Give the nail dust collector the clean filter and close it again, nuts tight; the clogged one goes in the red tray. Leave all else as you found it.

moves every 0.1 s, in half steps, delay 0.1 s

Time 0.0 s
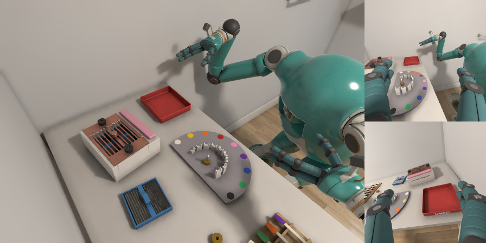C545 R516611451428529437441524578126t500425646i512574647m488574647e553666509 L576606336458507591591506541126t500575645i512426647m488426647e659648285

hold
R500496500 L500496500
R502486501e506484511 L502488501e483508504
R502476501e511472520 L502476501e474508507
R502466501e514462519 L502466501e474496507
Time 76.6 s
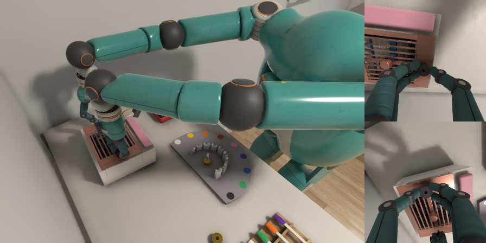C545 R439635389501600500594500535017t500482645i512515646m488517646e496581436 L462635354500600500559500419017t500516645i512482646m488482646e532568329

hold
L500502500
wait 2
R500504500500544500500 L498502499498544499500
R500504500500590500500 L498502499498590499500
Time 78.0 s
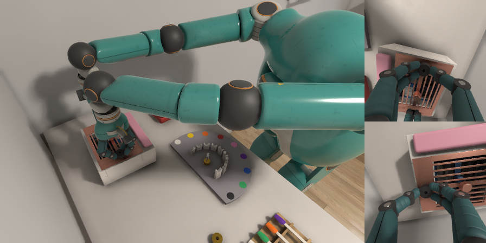C545 R439635389500600500529500404017t500482645i512515646m488517646e496585437 L460636354500600500415500448017t500517645i512482646m488483646e532571332

R500502500500612500500 L500502504499610502500
R500504500500612500500m500487496 L501502503499610502500
R500502500499612502500 L501502503500610500500
R500502500499610502500 L501502503500608500500
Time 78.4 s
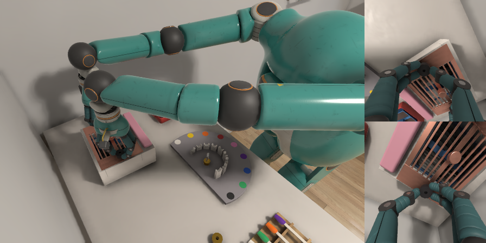C545 R439636389500600500450500414017t500482645i512515646m488517646e497587436 L460636354500600500404500527017t500517645i512482646m488483646e532571333

R500504500500610500500 L503502503500608500500
R500504500500610500500 L503502503499610502500
R500502500500610500500e503502493 L504502502499610502500
R500502500500610500500 L504502502500610500500
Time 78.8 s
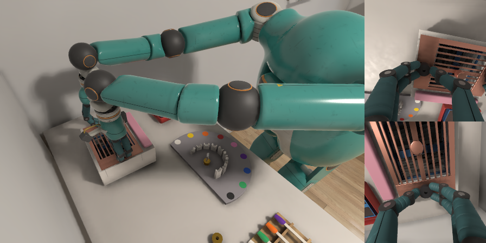C545 R439636389499600500403499478017t500482645i512515646m488517646e497589435 L461636355499600500453500588017t500517645i512482646m488483646e532571332

R498502499500610500500 L504502502500610500500
R498502499500610500500 L504502500500610500500
R498502499500610500500 L504502500500610500500
R498502499500610500500 L504502500500610500500
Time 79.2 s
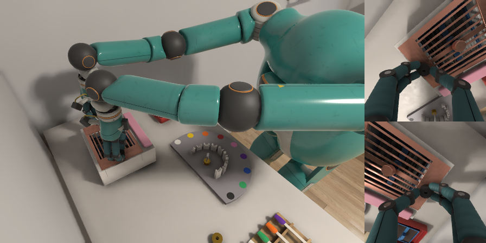C545 R439636389500600501417499556017t500482645i512515646m488517646e498590432 L461636355500600500532500595017t500517645i512482646m488483646e532571331

R498502499500610500500 L503502497500610500500
R498502499500610500500t500511496i500493498m500490497e500504496 L503502497500610500500t500489496i500509497m500509497
R498502499500608500500t500504499i500498499m500497499 L503502497500608500500t500496499i500503499m500503499
R498502499500602500500t500499500i500501500m500501500 L502500496500602500500t500501500i500499500m500499500
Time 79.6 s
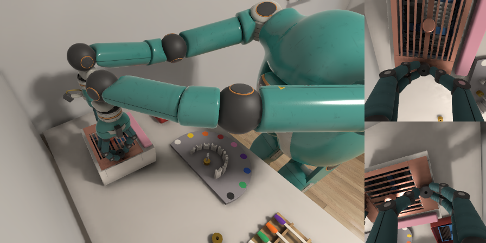C545 R439636389500600501484500599017t500482645i512515646m488517646e498591431 L462636355500600500591500541017t500517645i512482646m488482646e532572330

R500502500500564500500t500498500i500502500m500502500 L501500498500564500500t500502500i500498500m500498500
R500502500500524500500t500496500i500503500m500503500 L501502498500524500500t500504500i500497500m500497500
Rt500496500i500504500m500504500 Lt500504500i500497500m500496500
Ri500504500 Lt500506500i500495500m500495500
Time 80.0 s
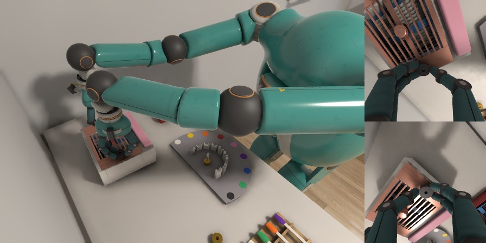C545 R439636389501600500523499597023t500479645i512518646m488520646e499591430 L462636354500600500600500504023t500520645i512479646m488480646e532572329

Lm500497500
Rt500499500i500503500 Li500499500
R500500500500474500500t500499500m500501500 L499500502500474500500
R502500501500432500500t500499500 L499500502500432500500
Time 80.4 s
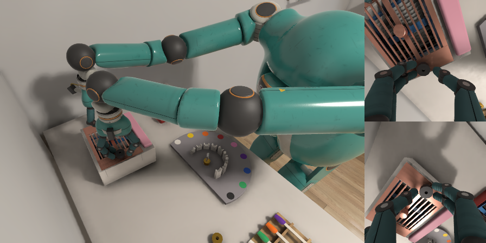C545 R439636388501600500520499598029t500476645i512522646m488523647e499591430 L462636354500600500600500506032t500524645i512475646m488476647e532572329

R502500501500402500500t500499500 L499500502500402500500
R501500503500392500500i500501500 L499500502500392500500
R500500500500390500500 L497500501500390500500
R500500500500392500500 L497500501501390498500
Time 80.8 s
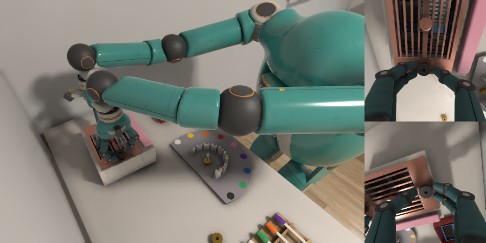C545 R439636389500600501451499587031t500476645i512523646m488524647e498590432 L462636355500600500571500570031t500525645i512476646m488476647e532571330

R502500501500392500500e497488514 L500500500501392498500
R501500503500390500500 L498500499500392500500
R499498502500390500500 L498500499500390500500
R502502501501392498500 L500502500501390498500
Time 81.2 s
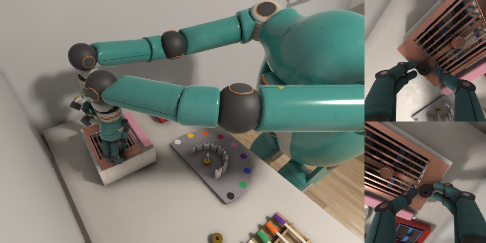C545 R439636389499600501403499524031t500475645i512524646m488524647e498588434 L461636355500600500498500600031t500525645i512476646m488476647e532571331

R499498502500392500500 L498500499501390498500
R499498502500390500500 L497498501500392500500
R499500502500390500500 L499498502498392499500
R500500500500390500500 L500500500501390498500
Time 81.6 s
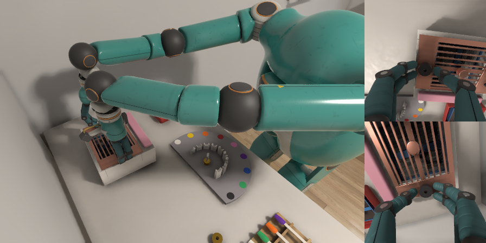C545 R439636389499600500416499446031t500475645i512524646m488524647e497587436 L461636355500600500426500568031t500525645i512476646m488476647e532571332

R499500502501390498500 L499502497501390498500
R499500502501392498500 L499500497500390500500
R499500502500392500500 L500500500500392500500
R500500500500390500500 L501500498500392500500
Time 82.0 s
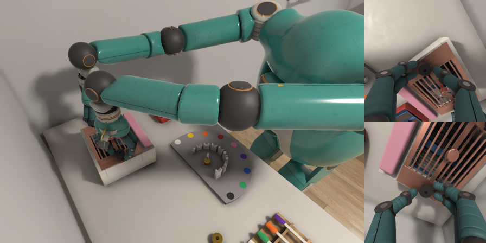C545 R439636389500600500481500402031t500475645i512524646m488524647e497586437 L461636355500600500400500492031t500525645i512476646m488476647e532571331

R498500499500390500500 L500500500501390498500
R498500499500390500500e497486503 L500498500501390498500
R498498499500390500500 L500500500501390498500
R500500500500392500500 L501500498500390500500
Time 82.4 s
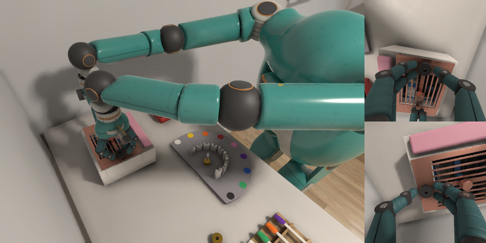C545 R439635389500600499550500414031t500475645i512524646m488524647e496584437 L461636354500600500430500429031t500525645i512476646m488476647e532571332

R501500498500392500500 L501500498500390500500
R499500497500390500500 L503500499501392498500
R498500499501390498500t500504500i500496500m500495500 L502500501501392498500t500495500i500505500m500505500
R500500500501392498500 L500500500500390500500
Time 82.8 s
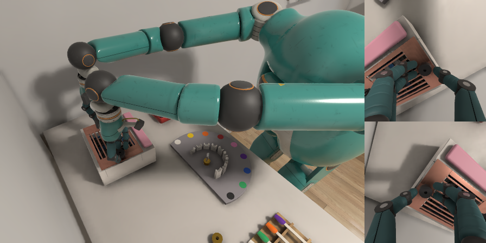C545 R439635389500600499599500487031t500475645i512524646m488524647e496582436 L461636354500600500513500401031t500525645i512476646m488476647e532570331

R501500498500416500500t500504500m500495500 L500500500500414500500m500505500
R500500500500458500500t500504500i500496500m500495500 L500500500500458500500t500501500i500505500m500505500
R500500500500488500500t500504500m500495500 Lt500501500i500505500m500505500
Rt500499500i500496500m500495500 Lm500505500
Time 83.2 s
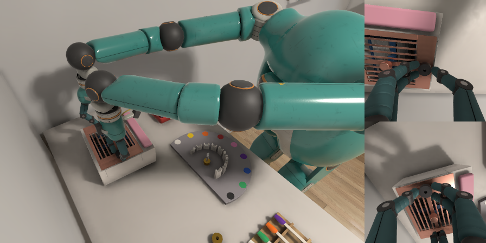C545 R439635389501600500593499536022t500480645i512519646m488518647e496582436 L461636354500600500559500419023t500521646i512482646m488482647e532570331

Ri500496501m500500499 Li500505500m500499500
Rt500505498i500498499m500496498 Li500505500m500499500
Rt500513496i500494498m500492497 Lt500497499i500502499m500504499
Rt500514496i500493497m500490497 Lt500492497i500505497m500509497
Rt500511496 Lm500508498
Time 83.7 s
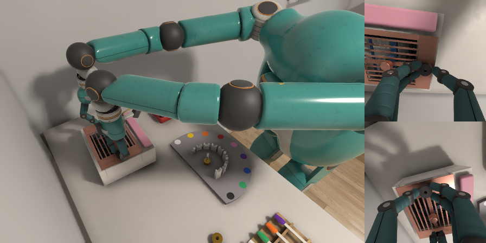C545 R439635389501600500593499536018t500481645i512517646m488516646e496582436 L461636355500600500559500419020t500521645i512485647m488483647e532570331

Lt500492497i500506497m500508497
R502500501500520500500 L501500498500520500500t500491497i500508498m500509497
R501500503500564500500 L501500498500562500500t500490497m500510497
R501500503500596500500 L501500498500596500500
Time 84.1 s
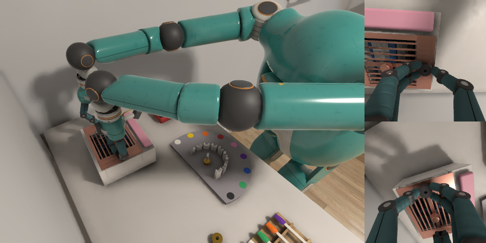C545 R439635389501600500599499515018t500481645i512517646m488516646e496582436 L461636354500600500541500409018t500520645i512485646m488484647e532570331

R501500503500608500500e498500506 L501500498500608500500i500508497
R501500503500610500500t500512495i500492497m500490496 L498500499500610500500t500489496i500510496m500511496
R501500503500610500500t500514495i500491497m500488496 L498500499499610502500t500488496i500511496m500513496
R502500501500610500500t500515494i500490496m500487495 L498500499499610502500t500486495i500512496m500514495
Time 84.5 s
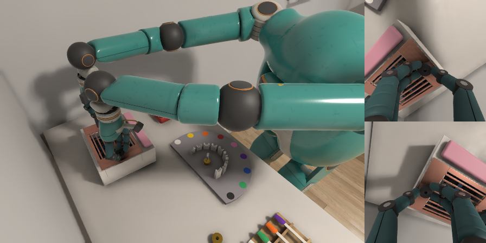C545 R439635389500600499579499439017t500482645i512516646m488516646e496583437 L461636354500600500462500408017t500519645i512485646m488484647e532570331

R502500501502610501500 L498500499499608502500
R502500501500608500500 L497500501499608502500
R502500501500608500500 L499500502499610502500i500512495
R502500501500610500500 L499500502499610502500
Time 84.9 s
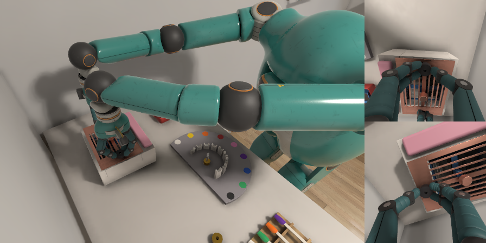C545 R439635389499600499510499401017t500482645i512516646m488516646e496586437 L461636354500600500407500464017t500519645i512485646m488484647e532571331

R502500501500610500500 L499500502499610502500t500488496i500510496m500512496
R500500500500610500500e501502498 L498500504499610502500t500490496i500508497m500510496
R500500500500610500500 L498500504500610500500t500489496i500509497m500511496
R500500500500610500500t500512495i500492497m500488495 L498500504500610500500t500487495i500511496m500513495
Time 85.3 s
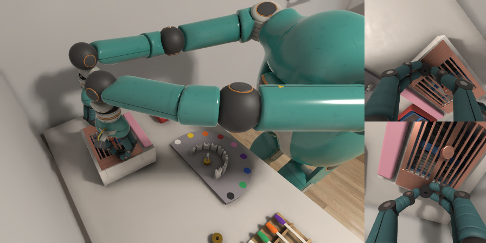C545 R439636389499600500434499425017t500482645i512516646m488516646e497587436 L461636354500600500410500543017t500519645i512485646m488484647e532571332

R500500500500610500500t500511496i500493498m500489496 L498500504499610502500t500486495
R500498500500610500500t500510497i500494499m500491497 L501500503499610502500
R500500500500608500500 L501500503502610501500
R500500500500608500500i500494498 L501500503500610500500t500488495i500510496m500512495
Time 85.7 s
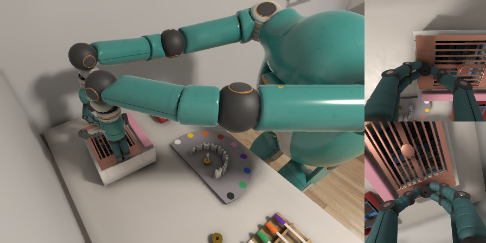C545 R439636389499600500400499496018t500481645i512517646m488516646e497588435 L461636354500600500470500595017t500519645i512485646m488484647e532572332

R500500500500610500500 L501500503500610500500t500491496i500508497m500510496
R500500500500610500500i500493497m500490496 L501500503500610500500t500491497
R500500500500610500500t500513495i500492497m500489496e502502496 L501500503502610501500t500489496i500509497m500511496
R500500500500610500500t500510496i500494498m500490497 L503500503502610501500t500487495i500510496m500512495
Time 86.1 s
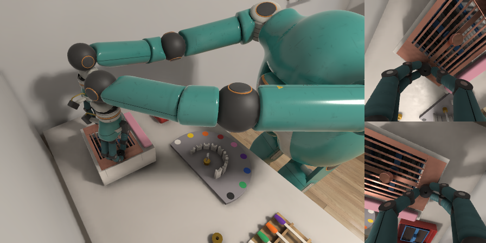C545 R439636389500600501429500570017t500482645i512516646m488516646e498590433 L461636354500600500549500587018t500519645i512485646m488484646e532572332

R500498500500610500500t500512495i500493497m500489496 L503500503499608502500t500486494i500511496m500513495
R500498500500608500500t500507498i500496499m500494498 L502500501499608502500t500492498i500506498m500508498
R500498500499608502500t500501500i500499500m500499500 L502500501500610500500t500499500i500501500m500501500
R500498500499588502500t500499500i500501500m500501500 L502500501500590500500t500502500i500499500m500499500
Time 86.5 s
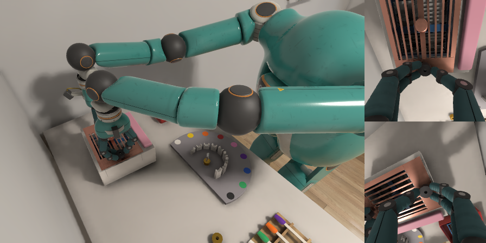C545 R439636389500600500502500600019t500481646i512517646m488516647e499591431 L461636355500600500597500525018t500520645i512485646m488483647e532572330

R500500500500546500500t500497500i500503500m500503500 L502500501500546500500t500503500i500497500m500498500
R500500500t500497500i500504500m500504500 L502500501500514500500t500504500i500497500m500497500
R500500500500502500500t500495500i500506500m500506500 Lt500505500i500493500m500494500
Rt500497500 Lt500502500m500494499
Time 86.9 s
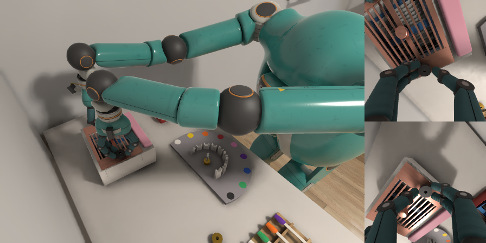C545 R439636389501600500522500597026t500477646i512521646m488520647e499591430 L461636355500600500600500503026t500524645i512481647m488479647e532572330

Lt500501500
Lm500499500
hold
L499500497m500501500
hold
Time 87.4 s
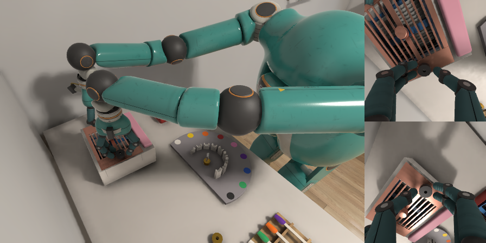C545 R439636389500600500522500597031t500475646i512524646m488523647e499591430 L461636355500600500600500504032t500525645i512476647m488475647e532572330

L499500497
hold
hold
R500500500500454500500 L499500502501454498500
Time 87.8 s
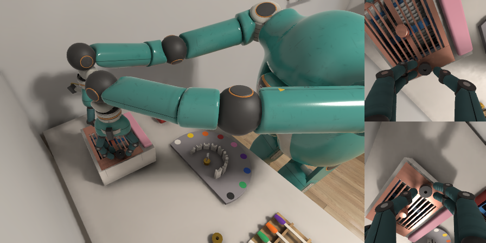C545 R439636389500600500522500597031t500475646i512524646m488524647e499591430 L461636354500600500600500504031t500525645i512476647m488476646e532572330

R502500501500410500500 L499500502501410498500
R502498501500392500500 L499500502500392500500
R502500501500392500500e495488511 L500500500500392500500
R500500500500392500500 L500500500500390500500
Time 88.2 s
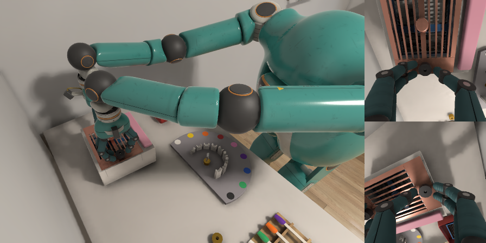C545 R439635389500600500460500592031t500475646i512524646m488524647e498590432 L461636354500600500578500562031t500525645i512476647m488476646e532572331

R500500500500390500500 L499500502500390500500
R502502501500390500500 L499502502501390498500
R502500501500390500500 L497500501501392498500
R501500503500392500500 L497500501500392500500
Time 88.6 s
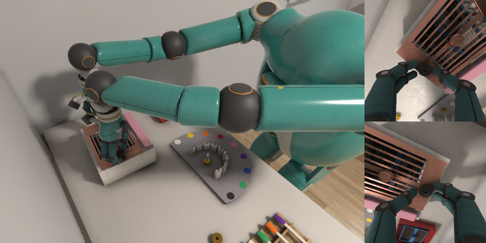C545 R439636389499600500406499534031t500475646i512524646m488524647e498589434 L461636354500600500508500600031t500525645i512476647m488476646e532572333

R499500502500392500500 L498500499500390500500
R499500502500390500500 L499498497500390500500
R499500502500390500500 L499500497500390500500
R500500500500390500500 L499500497500390500500
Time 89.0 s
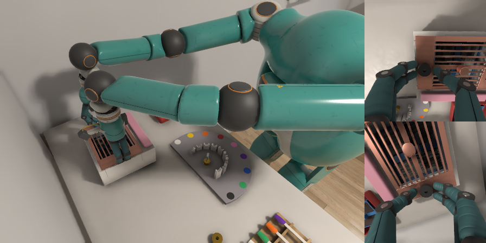C545 R439636389499600500411499455031t500475646i512524646m488524647e497588436 L461636354500600500433500574031t500525645i512476647m488476646e532572332

R498500499500392500500e495486507 L501500498501392498500
R497500501500392500500 L500500500501392498500
R499500502500390500500 L500500500501390498500
R500500500500390500500 L500498500500390500500
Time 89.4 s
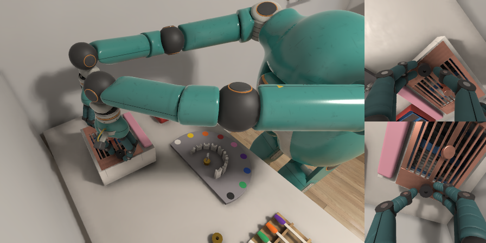C545 R439636389499600499471499404031t500475646i512524646m488524647e496586437 L461636354500600500400500503031t500525645i512476647m488476646e532572332

R498498499500390500500 L501498498500390500500
R497500501500392500500 L501500498501390498500
R498500499500392500500 L501502498501392498500
R500500500500390500500 L502500501500392500500
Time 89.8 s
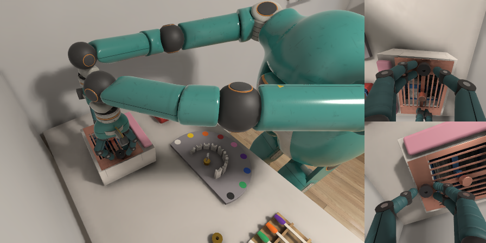C545 R439636389500600499550499413031t500475646i512524646m488524647e496584437 L461636354500600500430500429031t500525645i512476647m488476646e532571332

R500500500502390501500 L501500498500390500500
R498500499502390501500 L501500498501390498500e500492504
R499500497500390500500t500505500i500496500m500495500 L502500501501390498500t500496500i500505500m500504500
R501500498500392500500 L501498503500392500500m500505500
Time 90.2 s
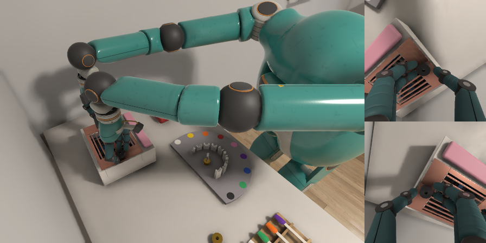C545 R439636389500600500597500477031t500476646i512524646m488524647e496583436 L461636354500600500504500400031t500525645i512476647m488476646e532570331

R500502500500398500500t500506500i500496500m500495500 L502502501500398500500t500496500i500505500
R500500500500436500500t500506500i500496500m500494500 L501500498500436500500t500496500i500505500m500505500
R501500498501476498500t500501500i500496501m500494500 L500500500501476498500t500496500i500505500m500505500
Ri500496500m500499499 Lt500501500i500501500m500505500
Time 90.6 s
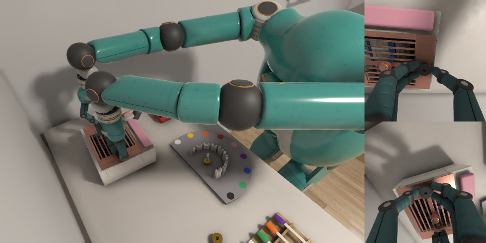C545 R438636389500600500594500535021t500480646i512519646m488518647e496582436 L461636354500600500558500419022t500520645i512481647m488481647e532569331

R503500499500500500500t500500499i500495500m500500499 L500500500500500500500t500497499i500503499m500502499
Ri500497500 Lt500490496i500507497m500506497
R500500500t500509497i500496498m500493498 Lt500484494i500512496m500510496
R500500500500508500500t500513496i500494498m500490498 L501500498500508500500t500484494i500512496m500511496
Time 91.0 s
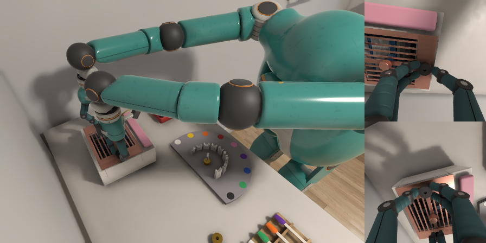C545 R439636389501600500593499536022t500479646i512516647m488518647e496582436 L461636354500600500559500419019t500519645i512483647m488483646e532570331

R500500500500546500500t500511497i500495498m500492498e499496502 L500498500500546500500i500513495m500511496
R500500500500586500500t500511497i500494498m500492498 L498498499500586500500t500485494
R500500500500604500500t500512496i500493498m500490497 L500500500499604502500
R500500500500608500500t500513495i500492497m500489496 L500500500499608502500t500490497i500510497m500507498
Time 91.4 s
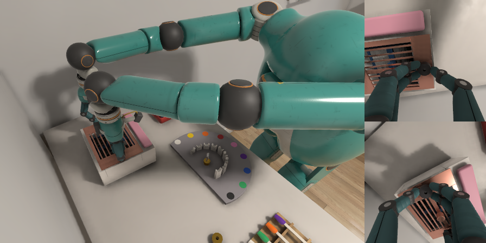C545 R439636389501600500600499494019t500481646i512516647m488517647e496582436 L461636354500600500520500402018t500518645i512482647m488483646e532570331

R500500500500610500500 L500498500500610500500
R500500500499610502500i500491497m500488496 L498498499500610500500t500488495i500511496m500509497
R500500500501610503500t500514494i500490496m500487495 L498500499500610500500t500486494i500512495m500510496
R500500500500610500500t500516494i500489496m500485495 L500500500499610502500t500485494i500514495m500511496
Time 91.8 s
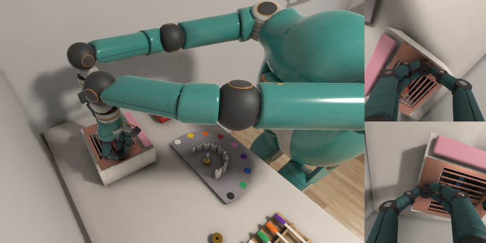C545 R439636389500600499564499423018t500481646i512516647m488517647e496585437 L461636354500600500442500418018t500518645i512482647m488483646e532571333

R500500500500610500500t500517493i500488495m500485494e499500502 L501500498499610502500
R500500500500610500500 L501500498500610500500
R499500502500610500500 L501500498500610500500m500511496
R499500502500610500500 L499500497499608502500
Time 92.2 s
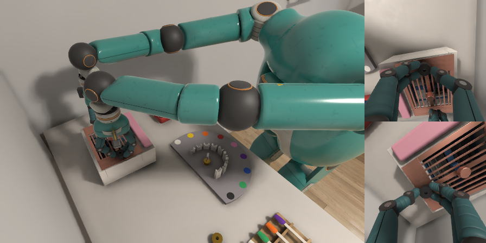C545 R439636389500600499488499401018t500482646i512515646m488517647e496586437 L461636355500600501401500486018t500518645i512482647m488483646e532571333

R499498502502610501500 L499500497499608502500
R499500502502610501500 L499498497499610502500
R499500502500610500500 L500498496499610502500
R499498502500610500500 L500500496499610502500
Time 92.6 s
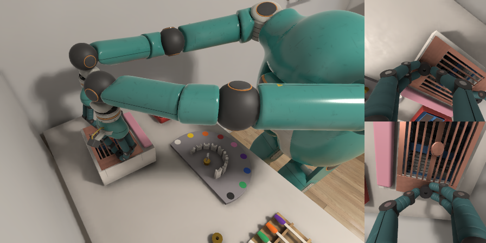C545 R439636389499600500419499441018t500482646i512515646m488517647e497588436 L461636355500600501422500563018t500518645i512482647m488483646e532571332

R499498502500610500500 L500500496499608502500
R499500502500610500500 L499498497499608502500
R499498502500610500500e500500494 L499498497499610502500
R499498502501610498500 L499500497499610502500
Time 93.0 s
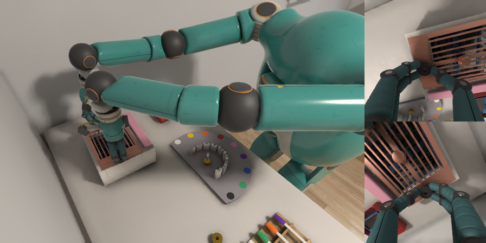C545 R439636389499600500402499518018t500482646i512516646m488517647e498589434 L461636355500600500492500600018t500519645i512483647m488484646e532572332

R499498502501610498500 L499500497499610502500
R499498502502610501500 L499498497499610502500
R499498502502610501500 L499498497499610502500
R499498502500610500500t500512495i500492497m500488496 L499500497500608500500t500488496i500510497m500507498
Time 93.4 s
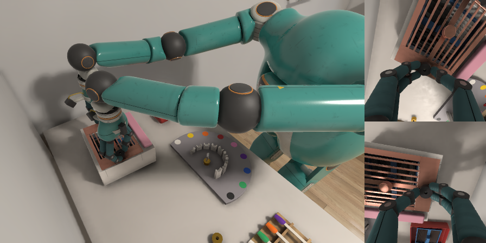C545 R439636389500600501446499584018t500482646i512515646m488517647e498590432 L461636354500600500567500574018t500519645i512483647m488484646e532572331

R499498502500608500500t500504499i500497499m500496499 L498500499500608500500t500496499i500503499m500502499
R502498501500602500500t500499500i500501500m500501500 L498498499502602501500t500501500i500499500m500499500
R502498501500564500500t500498500i500502500m500502500e499500502 L498500499502566501500t500502500i500498500m500497500
R500500500500524500500t500497500i500504500m500503500 L500500500t500503500i500497500m500496500
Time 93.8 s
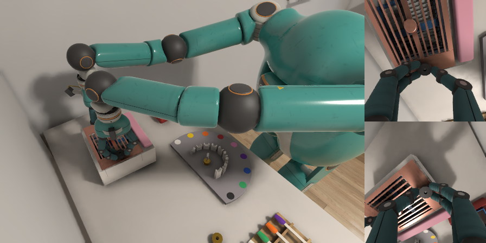C545 R439636389501600500518499598021t500480646i512517646m488518647e499591431 L461636354500600500600500508021t500521646i512482647m488483646e532572331

R500500500t500497500i500504500m500504500 Lt500504500i500496500m500495500
Rt500496500i500506500m500505500 Lt500504500i500495500m500495501
R500500500 Lt500502500
hold
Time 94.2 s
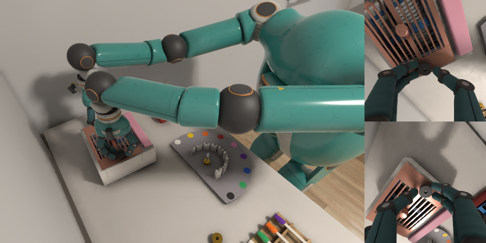C545 R439636389501600501523499597028t500476646i512520646m488522647e499591431 L461636354500600500600500504028t500524646i512478647m488479646e532572331

Lm500498500
hold
L499500502
hold
hold
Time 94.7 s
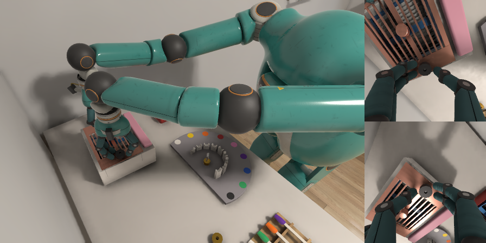C545 R439636389501600500523499597032t500475646i512524646m488524647e499591431 L461636354500600500600500504032t500525646i512476647m488476647e532572331

hold
R500500500500454500500 L500500500500456500500
R500500500500408500500 L499500502500410500500
R502500501500392500500 L499498502500392500500
R502500501500392500500 L499500502500392500500
